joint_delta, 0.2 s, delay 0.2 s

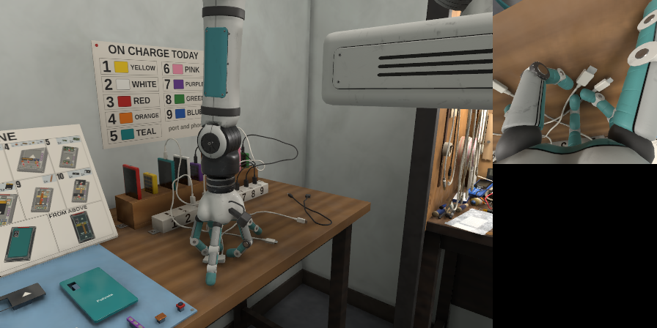R joints -16 62 114 -2 4 0, 443 113 -1, 1 0 -100, 95 30 0, 19, tips 0 -18 132, 113 -37 129, 10 14 132, -10 14 132, -113 -37 129. Torso joints 851. Base. Camera -32 560 354, 65 -72 -23, -74 -67 -1

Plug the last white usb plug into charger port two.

R500501499500501500486t500509500i501500499m496495501r505493500l500500500 B500500500
